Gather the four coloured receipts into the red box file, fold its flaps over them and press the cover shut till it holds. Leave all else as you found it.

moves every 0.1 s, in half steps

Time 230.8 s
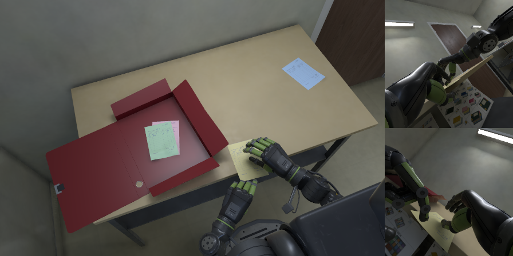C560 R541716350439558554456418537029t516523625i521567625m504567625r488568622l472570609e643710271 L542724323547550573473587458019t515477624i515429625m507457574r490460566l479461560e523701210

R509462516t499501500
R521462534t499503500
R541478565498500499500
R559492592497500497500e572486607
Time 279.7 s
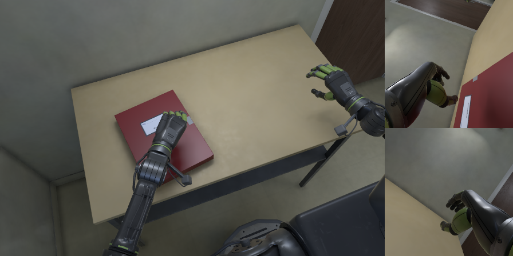C560 R593686398462564566467423555041t515519624i521574625m504574625r488575622l472577609e686683316 L482694367485565575443556440032t515486625i515421625m506456574r490460566l479461560e455673244

L482482469510466469500e564582452
L475476460512456459500e601610449
L468474451512448453500e634624458
L465472448512444453500e649614481
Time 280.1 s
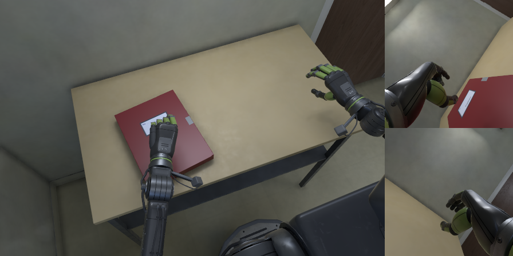C560 R593686398462564566467423555041t515519624i521574625m504574625r488575622l472577609e686683316 L475689358481564574483572433032t515486625i515421625m506456574r490460566l479461560e475693233

L468478455510452459500e632588502
L477482470508464469500e599558515
L489488485505478483500
L495494496
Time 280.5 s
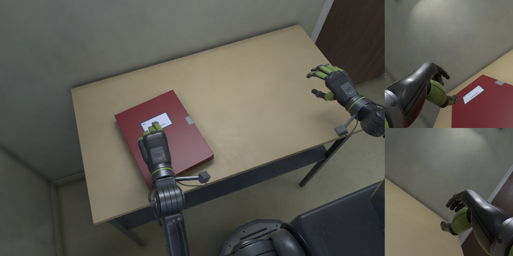C560 R593686397462564566467423555041t515519624i521574625m504574625r488575622l472577609e686683316 L469686350476566571519575437032t515486625i515421625m506456574r490460566l479461560e496706234

L500498500501498498500
hold
hold
hold
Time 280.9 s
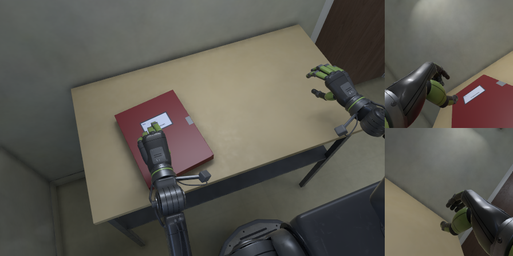C560 R593686397462564566467423555041t515519624i521574625m504574625r488575622l472577609e686683316 L469686350475566571520575437032t515486625i515421625m506456574r490460566l479461560e497707235

hold
hold
hold
hold
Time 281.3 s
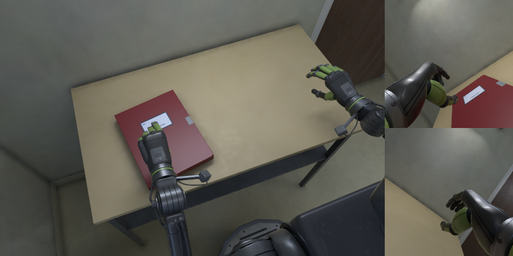C560 R593686398462564566467423555041t515519624i521574625m504574625r488575622l472577609e686683316 L469686350475566571520575437032t515486625i515421625m506456574r490460566l479461560e497707235

hold
hold
hold
hold
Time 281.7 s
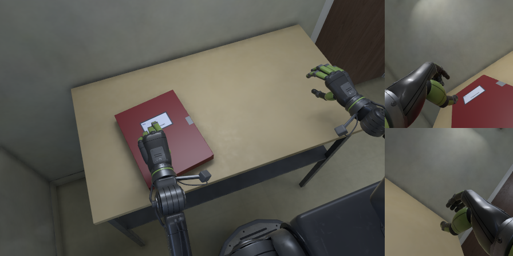C560 R593686397462564566467423555041t515519624i521574625m504574625r488575622l472577609e686683316 L469686351475566571520575437032t515486625i515421625m506456574r490460566l479461560e497707235

done
